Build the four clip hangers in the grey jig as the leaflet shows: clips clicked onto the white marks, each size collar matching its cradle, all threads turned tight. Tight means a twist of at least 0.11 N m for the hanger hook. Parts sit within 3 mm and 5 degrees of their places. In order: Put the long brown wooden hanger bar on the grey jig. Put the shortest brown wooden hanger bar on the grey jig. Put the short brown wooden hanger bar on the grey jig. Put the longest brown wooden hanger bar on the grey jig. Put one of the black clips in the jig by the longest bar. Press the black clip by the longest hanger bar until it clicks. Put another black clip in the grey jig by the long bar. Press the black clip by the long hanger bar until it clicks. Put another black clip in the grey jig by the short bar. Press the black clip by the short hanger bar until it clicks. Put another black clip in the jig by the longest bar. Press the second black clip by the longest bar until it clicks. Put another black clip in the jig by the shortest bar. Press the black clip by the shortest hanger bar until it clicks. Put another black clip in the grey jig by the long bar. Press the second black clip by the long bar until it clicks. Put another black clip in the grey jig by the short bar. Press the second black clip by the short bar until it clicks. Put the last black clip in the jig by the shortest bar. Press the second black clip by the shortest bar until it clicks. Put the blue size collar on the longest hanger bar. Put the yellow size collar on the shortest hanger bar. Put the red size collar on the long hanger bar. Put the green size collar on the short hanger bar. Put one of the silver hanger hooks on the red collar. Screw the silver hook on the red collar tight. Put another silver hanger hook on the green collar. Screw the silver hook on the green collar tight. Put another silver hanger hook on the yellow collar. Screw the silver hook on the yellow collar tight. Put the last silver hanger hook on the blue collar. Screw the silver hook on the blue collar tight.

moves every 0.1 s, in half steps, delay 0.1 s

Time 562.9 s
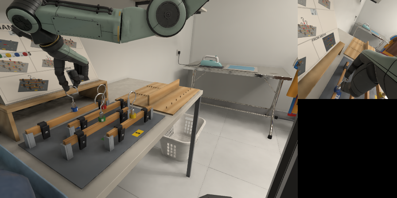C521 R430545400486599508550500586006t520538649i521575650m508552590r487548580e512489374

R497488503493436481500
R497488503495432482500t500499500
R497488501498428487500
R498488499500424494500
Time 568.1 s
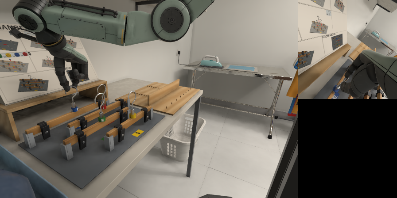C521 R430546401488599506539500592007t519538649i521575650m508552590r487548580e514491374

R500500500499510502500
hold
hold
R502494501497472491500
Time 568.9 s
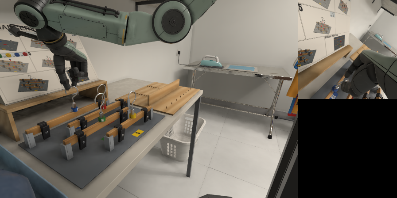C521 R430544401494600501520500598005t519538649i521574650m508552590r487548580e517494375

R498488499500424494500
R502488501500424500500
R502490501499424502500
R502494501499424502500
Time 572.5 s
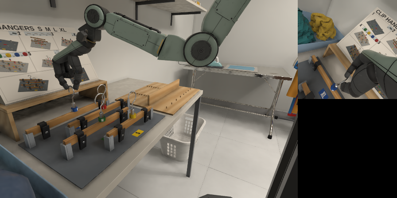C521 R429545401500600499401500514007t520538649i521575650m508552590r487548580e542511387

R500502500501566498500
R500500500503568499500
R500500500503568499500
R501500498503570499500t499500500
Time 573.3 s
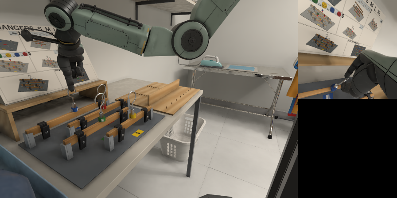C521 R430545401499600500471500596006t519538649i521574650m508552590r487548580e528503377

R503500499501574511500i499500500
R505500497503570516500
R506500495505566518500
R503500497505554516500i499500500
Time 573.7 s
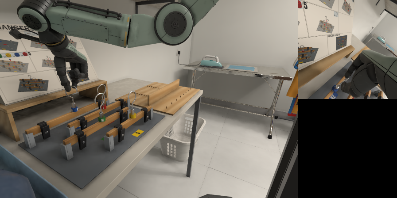C521 R430546401492600503528499596007t519537649i521574650m508552590r487548580e516493374

R501500498504530508500
hold
R500500500500500500500t502501500
R502500501
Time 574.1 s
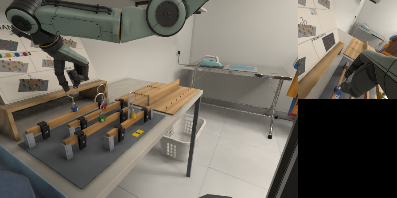C521 R430546400486599509551499586007t519538649i521575650m508552590r487548580e512489373

Rt502501499
Rt501501499
R497496501497484495500
R497492503494458487500
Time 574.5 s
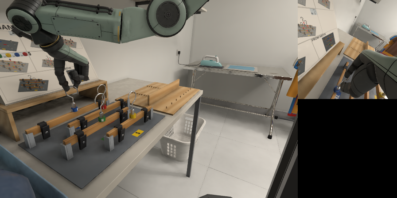C521 R430546400485599509551500586007t520538648i521575650m508552590r487548580e512489373

R496488505493440483500t499500500
R497488503494434479500i500500499
R497488501497430482500t499500501i500500499
R497488501501426492500i500501500
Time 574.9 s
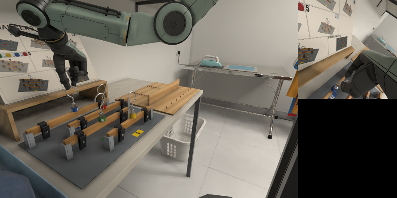C521 R430543401496600500513500599006t520538648i521574650m508552590r487548580e517495375

R500488500501424498500i500500501
R502490501499422502500
R502492501499424502500
R502496501499426502500
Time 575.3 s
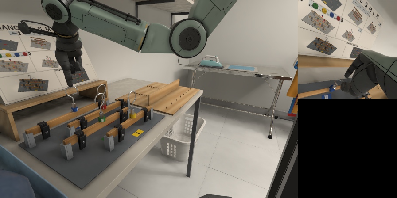C521 R429541401501600500456500590006t519538649i521574650m508552590r487548580e530504378

R500500500499428502500
R499502502499430502500
R499500502497430501500
R500500500497432501500
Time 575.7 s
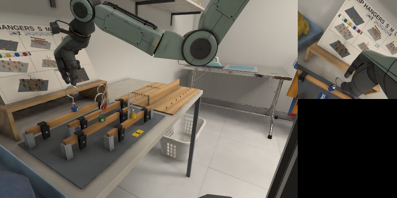C521 R429540401500600501415500553006t519538649i521574650m508552590r487548580e539509383

R500502500497434501500
R500502500498432499500
R498500499498432499500
R498500499498432499500
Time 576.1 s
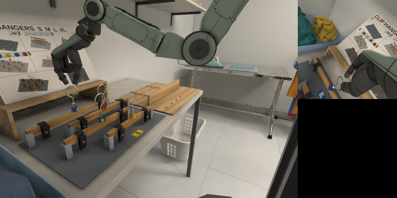C521 R430540401500600501400500504006t519538649i521574650m508552590r487548580e540509389

R500500500496428499500
R500500500496426499500
R500500500498426499500
R500500500498426499500
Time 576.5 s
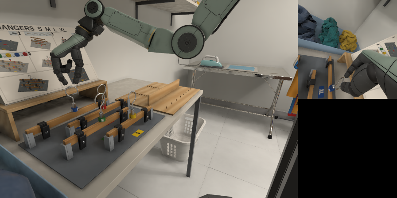C521 R429540401500600501413500451006t519538649i521574650m508552590r487548580e533505396

R500500500496426499500
R500500500499426497500
R500506500499432497500
R501516498499442497500
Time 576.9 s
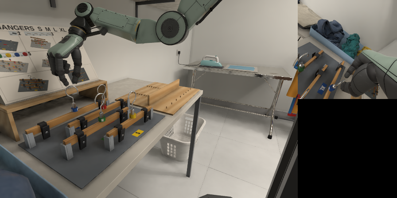C521 R429541401499600501453500412006t519538649i521574650m508552590r487548580e520494402

R501520498498470499500
R501516498498508499500
R504512501500540500500
R502504501500558500500
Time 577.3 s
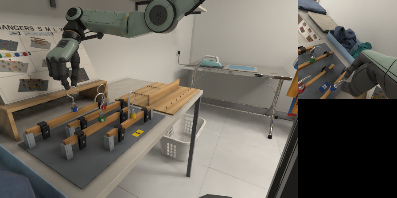C521 R429544400500600499473500404006t519538649i521574650m508552590r487548580e514487404

R502502501500568500500
R500502500500574500500
R500502500500576500500
R500502500502574501500
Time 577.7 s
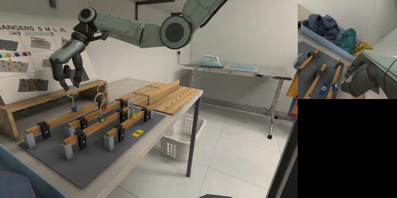C521 R429545401501600499430500428006t519538649i521574651m508552590r487548580e527500399

R500502500502572501500t501500499
R501502498502570501500i500500499
R500502500502568501500
R500500500502566501500
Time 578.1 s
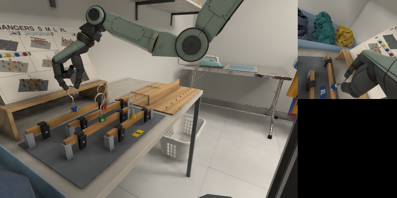C521 R429545401501600499405500470006t519538649i521574651m508552590r487548580e538508392

R500500500502566501500
R502500501502566501500
R500500500502566501500i499500500
R500502500503568499500t500500501
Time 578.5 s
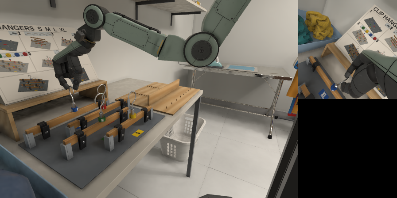C521 R429545401500600499402500520006t520538648i521575650m508552590r487548580e542511386

R500500500501568498500
R500500500500568500500
R500500500503570499500
R500500500503572499500i500500501
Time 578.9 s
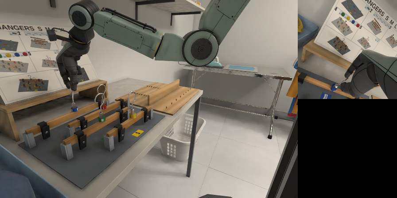C521 R429545401499600499429501571007t520537649i521575650m508552590r487548580e538509381

R501500498501574498500
R501502498501576498500t500501499
R500500500500578500500i500499500
R501500498500576506500t500501499
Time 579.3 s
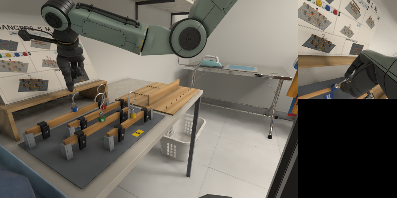C521 R430546401499600500479500598007t519537649i521575651m508552590r487548580e526501377

R503500497502572513500
R505500497505568518500i499499499
R506500495507564519500t500501500
R503500497505542512500t501502500i500499499
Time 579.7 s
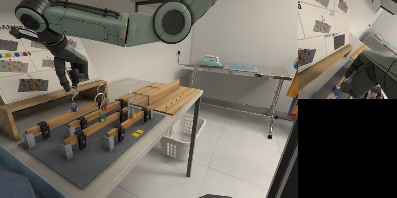C521 R430546401489599504534500594007t519538648i521575651m508552590r487548580e515493374

R500500500501516504500
hold
hold
hold
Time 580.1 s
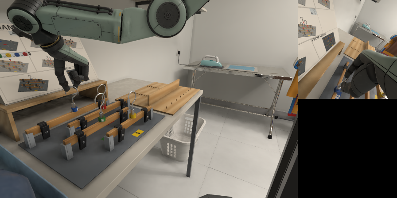C521 R430546400485598509551500586006t519538648i521574650m508552590r487548580e512490374

Rt501501500
hold
R498496499498484493500i499500500
R497492501494456486500
R497488503493438481500
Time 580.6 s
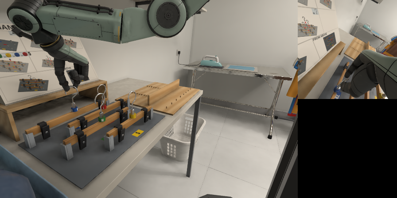C521 R430545400487599507547500588006t520539648i521574650m508552590r487548580e513490374

R497488503496432480500t500499500i500500501
R496488501499430483500
R498488499501426492500
R500488500500424500500i500500499
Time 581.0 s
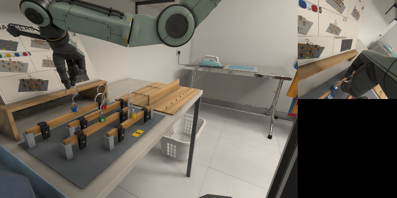C521 R429543401500600500498500600006t520538648i521574651m508552590r487548580e520496375

R502490501499424502500
R502494501500424500500
R502498501500426500500
R499500502497428501500
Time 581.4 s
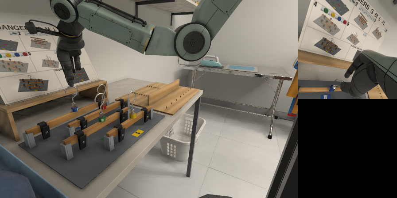C521 R429540401501600501443500582006t520538648i521574650m508552590r487548580e533506379

R499500502497430501500
R500500500497430501500
R500500500497432501500
R500502500497434501500
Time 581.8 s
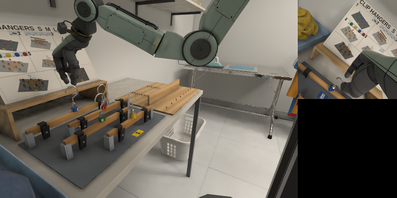C521 R429540401501600501409501540006t520538648i521574650m508552590r487548580e540510384

R500502500497432501500
R500500500498432499500
R500500500498430499500
R500500500496428499500
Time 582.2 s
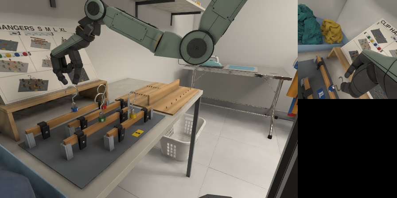C521 R429540401500600502401500490006t520538648i521574650m508552590r487548580e539509390

R500502500496428499500
R498500499496426499500
R500500500498424499500
R500498500498424499500
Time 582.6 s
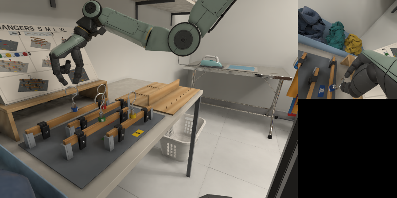C521 R429541401500600501421501439006t520538648i521574650m508552590r487548580e530502397

R500500500499426497500
R500506500499434497500
R500516500499444497500
R500520500499476497500
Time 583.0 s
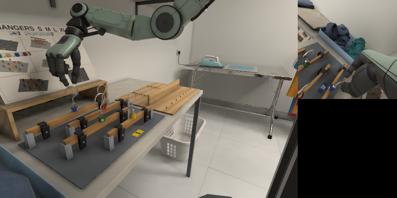C521 R429541401500600501465501406006t520538648i521574650m508552590r487548580e516490403

R500516500498512499500
R504512501500542500500
R504504501502560501500
R503502499500568500500
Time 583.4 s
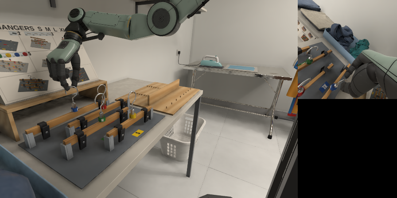C521 R429545401501600500462500407006t520538648i521574650m508552590r487548580e517490403

R501502498500572500500
R498502499502576501500
R500502500501574503500
R501502498501572503500t500501500i500500501
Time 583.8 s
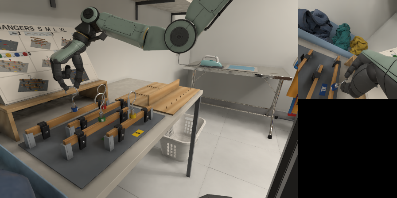C521 R429545401501600500424501435007t520538649i521574650m508552590r487548580e531503397

R501502498502570501500
R500502500502568501500
R500502500502566501500
R500500500502566501500
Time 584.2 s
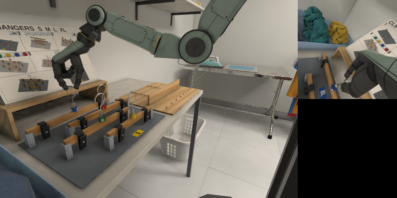C521 R429545401501600500400501490007t519538649i521575651m508552590r487548580e540509390

R500500500502566501500
R500502500502566501500
R500502500503566499500i499499499
R500502500501568498500
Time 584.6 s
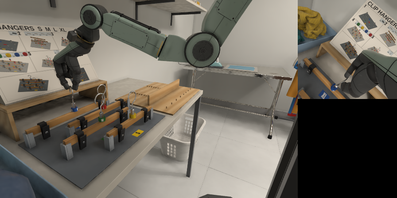C521 R429546401500600500408500540006t519538649i521575651m508552590r487548580e542511384

R500500500500568500500
R500500500502570501500
R500500500503572499500i499501500
R501500498501576498500
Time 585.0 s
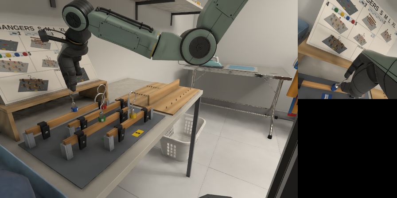C521 R429546401499600499441500581006t519538649i521573650m508552590r487548580e535507379

R499500497501578498500
R500500500502578501500
R503500499501574509500
R503500497501572515500t501500500
